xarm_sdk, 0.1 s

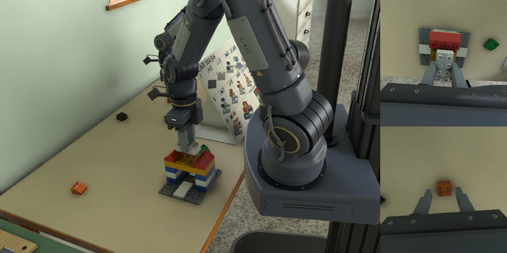R 519 -467 44, 1 0 -100, 8 -100 0, 48. L 330 71 132, 0 0 -100, -29 -96 0, 30. Base. Camera 141 846 639, 20 -85 -49, -98 -18 -7
right.set_servo_cartesian([518.7, -467.4, 44.0, -179.9, -0.3, 4.5])
right.set_gripper_position(374)
left.set_servo_cartesian([330.1, 70.5, 132.0, 179.9, -0.1, -16.6])
left.set_gripper_position(235)
base.move(0.0, 0.0, 0.0)

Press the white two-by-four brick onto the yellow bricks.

right.set_servo_cartesian([518.7, -467.5, 43.9, -179.9, -0.3, 4.5])
left.set_servo_cartesian([329.1, 71.6, 128.0, 180.1, 0.1, -16.6])
left.set_gripper_position(1)
base.move(0.1, 0.1, 0.0)
